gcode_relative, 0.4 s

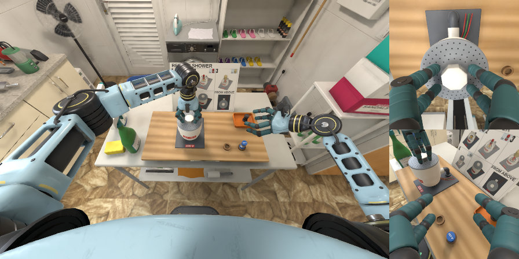R 473 -241 256, 50 67 -55, 80 -60 0, 64, tips 19 -40 131, 19 40 131, -19 40 131, -19 -40 131. L 521 32 211, 0 0 -100, -3 -100 0, 41, tips 18 29 131, 19 -29 131, -19 -29 131, -19 29 131. Base. Head 1 56. Camera 125 -1 703, 56 1 -83, 2 -100 0

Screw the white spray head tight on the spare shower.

T2 G91 G1 X0.6 Y0.1 Z0.0 A0.0 B-0.1 C44.6 S41.5
